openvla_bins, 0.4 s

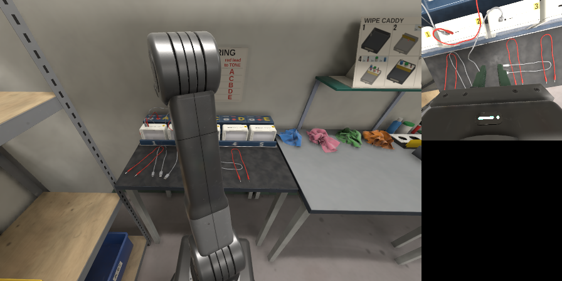R -108 -76 781, 3 63 78, 99 9 -11, 26. Base. Head 3 38. Camera 623, 0 -79 -62

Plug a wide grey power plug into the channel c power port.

107 144 109 72 132 144 60 128 128 128 128 128
